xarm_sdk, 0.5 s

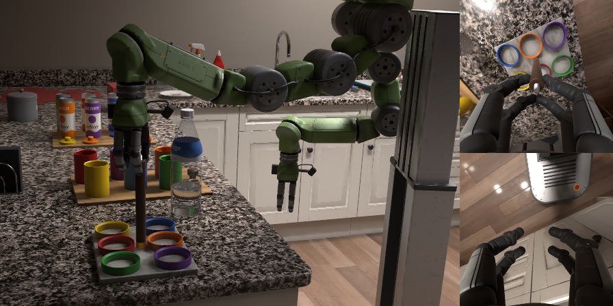R 245 -199 809, 0 0 -100, 12 99 0, 40, tips 18 -28 147, 18 28 146, -18 28 146, -18 -28 146. L 626 430 1111, -1 0 -100, 7 100 0, 16, tips 19 16 146, 18 -16 146, -18 -5 143, -18 6 143. Base. Camera 389 1614 1471, 3 -96 -26, -100 -3 3
right.set_servo_cartesian([245.5, -199.5, 809.4, -179.8, 0.2, 173.0])
right.set_gripper_position(267)
right.move_thumb(18.4, -27.6, 146.6)
right.move_index(18.4, 28.1, 146.2)
right.move_middle(-18.4, 28.1, 146.2)
right.move_ring(-18.4, -28.1, 146.2)
left.set_servo_cartesian([626.4, 430.0, 1111.1, 179.9, -0.4, 175.9])
left.set_gripper_position(107)
left.move_thumb(18.9, 16.1, 145.8)
left.move_index(18.4, -15.7, 145.8)
left.move_middle(-18.4, -5.1, 142.8)
left.move_ring(-18.4, 5.9, 142.6)
base.move(0.0, 0.0, 0.0)

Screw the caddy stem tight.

right.set_servo_cartesian([245.8, -199.2, 809.4, -179.9, 0.2, 173.0])
right.set_gripper_position(271)
right.move_thumb(18.4, -27.8, 146.7)
right.move_index(18.4, 28.4, 146.3)
right.move_middle(-18.4, 28.4, 146.3)
right.move_ring(-18.4, -28.4, 146.3)
left.set_servo_cartesian([617.3, 415.5, 1111.0, 180.2, 0.0, 112.4])
left.set_gripper_position(5)
left.move_thumb(18.2, 3.1, 140.3)
left.move_index(18.4, 4.4, 137.8)
left.move_middle(-18.4, 6.0, 137.9)
left.move_ring(-18.4, -4.6, 137.2)
base.move(0.1, 0.1, 0.0)
